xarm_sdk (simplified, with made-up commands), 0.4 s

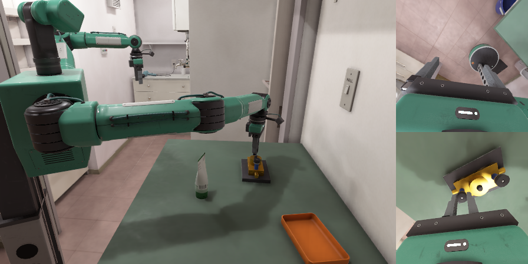R 786 -128 1095, 0 0 -100, -72 -70 0, 24. L 418 526 1319, 0 0 -100, 0 -100 0, 110. Base. Camera 189 -931 1546, 35 86 -36, 92 -38 -1
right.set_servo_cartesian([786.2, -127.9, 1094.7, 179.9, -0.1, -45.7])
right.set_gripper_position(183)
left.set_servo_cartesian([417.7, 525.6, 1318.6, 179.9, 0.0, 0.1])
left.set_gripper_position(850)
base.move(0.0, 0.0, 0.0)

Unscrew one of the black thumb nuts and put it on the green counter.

right.set_servo_cartesian([786.3, -128.2, 1090.8, 179.4, 0.5, 4.2])
right.set_gripper_position(0)
left.set_servo_cartesian([418.4, 525.2, 1318.7, 180.0, 0.0, 0.1])
